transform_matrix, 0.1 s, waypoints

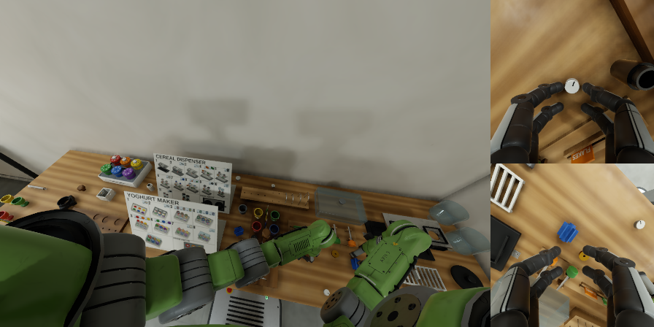R 327 -441 118, 0 0 -100, -60 80 0, 32, tips 18 -24 147, 18 24 147, -18 24 147, -18 -24 146. L 334 -232 14, 0 0 -100, 67 74 0, 27, tips 18 22 146, 18 -21 146, -18 -21 146, -18 22 146. Base. Camera 107 10 882, 63 10 -77, 16 -99 0
right matrix: -0.803 -0.596 -0.002 0.327 -0.596 0.803 0.003 -0.441 0.000 0.004 -1.000 0.118; gripper: 0.032; thumb: 0.018 -0.024 0.147; index: 0.018 0.024 0.147; middle: -0.018 0.024 0.147; ring: -0.018 -0.024 0.146
left matrix: -0.740 0.673 -0.001 0.334 0.673 0.740 -0.004 -0.232 -0.002 -0.004 -1.000 0.014; gripper: 0.027; thumb: 0.018 0.022 0.146; index: 0.018 -0.021 0.146; middle: -0.018 -0.021 0.146; ring: -0.018 0.022 0.146
base: 0.000 0.000 0.000

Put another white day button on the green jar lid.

right matrix: -0.803 -0.595 0.004 0.327 -0.595 0.803 -0.001 -0.442 -0.003 -0.003 -1.000 0.118; gripper: 0.033; index: 0.018 0.025 0.147; middle: -0.018 0.024 0.146
left matrix: -0.743 0.669 -0.002 0.333 0.669 0.743 0.003 -0.231 0.003 0.000 -1.000 0.012; gripper: 0.023; thumb: 0.018 0.018 0.146; index: 0.018 -0.017 0.146; middle: -0.018 -0.017 0.146; ring: -0.018 0.018 0.146
